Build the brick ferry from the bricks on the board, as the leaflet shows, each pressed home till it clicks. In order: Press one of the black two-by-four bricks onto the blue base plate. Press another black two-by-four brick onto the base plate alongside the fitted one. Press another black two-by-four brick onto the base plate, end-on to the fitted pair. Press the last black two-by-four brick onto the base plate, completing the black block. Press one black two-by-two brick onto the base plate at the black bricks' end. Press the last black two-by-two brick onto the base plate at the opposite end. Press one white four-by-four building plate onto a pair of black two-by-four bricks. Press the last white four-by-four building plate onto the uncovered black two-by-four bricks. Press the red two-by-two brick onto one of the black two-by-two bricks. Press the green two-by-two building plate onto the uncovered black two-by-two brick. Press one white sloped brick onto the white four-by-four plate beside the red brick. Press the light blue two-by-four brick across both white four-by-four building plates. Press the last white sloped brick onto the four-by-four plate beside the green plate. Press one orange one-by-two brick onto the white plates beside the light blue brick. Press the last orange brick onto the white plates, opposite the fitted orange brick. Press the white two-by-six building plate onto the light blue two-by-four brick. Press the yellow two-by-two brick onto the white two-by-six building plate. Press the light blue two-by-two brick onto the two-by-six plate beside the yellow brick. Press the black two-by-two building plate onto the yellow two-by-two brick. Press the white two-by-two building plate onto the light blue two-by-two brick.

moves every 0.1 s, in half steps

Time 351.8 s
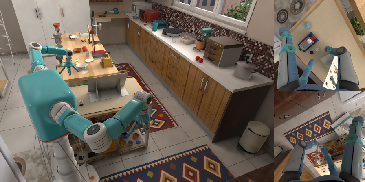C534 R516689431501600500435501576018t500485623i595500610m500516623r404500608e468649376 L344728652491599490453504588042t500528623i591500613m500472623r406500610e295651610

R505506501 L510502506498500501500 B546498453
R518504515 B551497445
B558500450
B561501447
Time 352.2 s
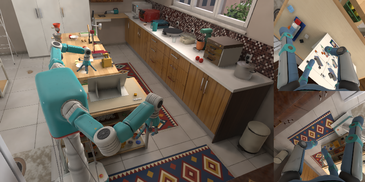C534 R530690427500600499444501583018t500485623i595500610m500516623r404500608e478653378 L385728666489599490463505593042t500528623i591500613m500472623r406500610e332654630

R502498499500502500500 B559501441
L505496493 B554500439
B548498448
R508512470 B533497465
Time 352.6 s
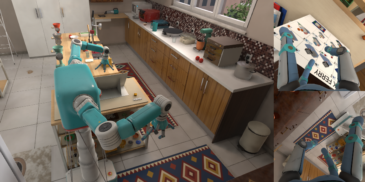C534 R538690418500600499457501590018t500485623i595500610m500516623r404500608e479651377 L430728676488599492477505597042t500528623i591500613m500472623r406500610e370652647

R497504488 L497492490 B518496484
R489494504 L482500501
hold
hold
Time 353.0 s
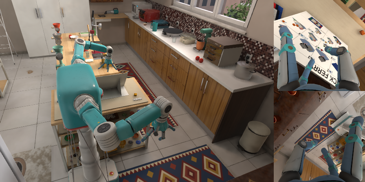C534 R537689417500600499459501591018t500485623i595500610m500516623r404500608e479652377 L433727676488599493479505598042t500528623i591500613m500472623r406500610e378652650

hold
hold
R504502502500498500500
hold
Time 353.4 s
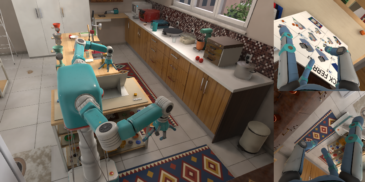C534 R539690418500600499458501591018t500485623i595500610m500516623r404500608e479652377 L433728677488599492479505598042t500528623i591500613m500472623r406500610e378652650

hold
hold
hold
R507504500 B502500500
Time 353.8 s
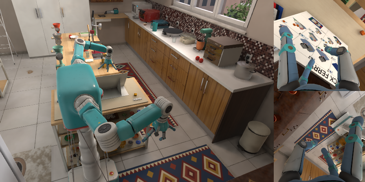C534 R538690418500600499458501591018t500485623i595500610m500516623r404500608e479652377 L433728677488599492479505598042t500528623i591500613m500472623r406500610e378652650

B506500500
L502498496 B513500500
B520500500
B527500500
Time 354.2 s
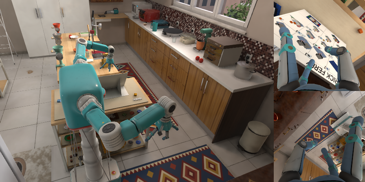C534 R544689419501600500458501591018t500485623i595500610m500516623r404500608e485652379 L439727678488599493479505598042t500528623i591500613m500472623r406500610e383652652

R511504503 B533500500
B540500501
B546500501
B551500501
